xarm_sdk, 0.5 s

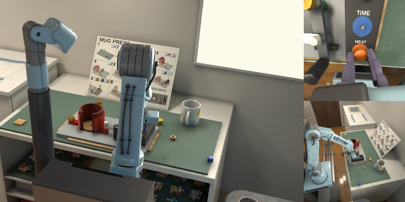R 448 80 949, 21 6 -98, 24 -97 0, 21. Base. Camera -818 -286 1762, 86 22 -46, 27 -96 5
arm.set_servo_cartesian([448.1, 80.2, 949.4, -179.8, -12.6, 13.6])
arm.set_gripper_position(254)
base.move(0.0, 0.0, 0.0)

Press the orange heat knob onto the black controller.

arm.set_servo_cartesian([448.1, 80.3, 944.9, -180.4, -12.7, 13.7])
arm.set_gripper_position(0)
base.move(0.0, 0.2, 0.0)
